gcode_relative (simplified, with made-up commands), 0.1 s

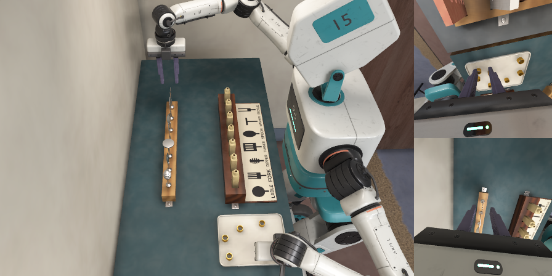R 541 -302 179, 0 0 -100, -100 0 0, 42. L 232 331 47, -2 -38 -92, 100 -6 0, 32. Base. Camera 438 804 1106, -2 -66 -75, -100 3 0

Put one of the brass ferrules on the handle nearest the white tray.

T2 G91 G1 X-1.6 Y-1.6 Z2.9 A-1.1 B0.4 C-7.8 S32.3
